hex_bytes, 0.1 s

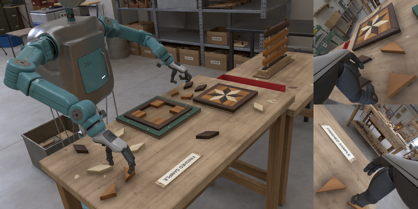R -191 598 796, 0 100 0, 85 0 -52, 70, tips 15 5 124, 21 89 126, 5 89 126. L 68 642 1569, 0 100 0, -98 0 17, 30, tips 16 -16 107, 16 -78 107, 6 -44 74. Base. Camera 687, -5 43 90, 99 12 0

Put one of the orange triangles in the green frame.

80080080080080080046C800800800800800800800800800800800800800800800AFE8008008008008008008008008007E47AB800
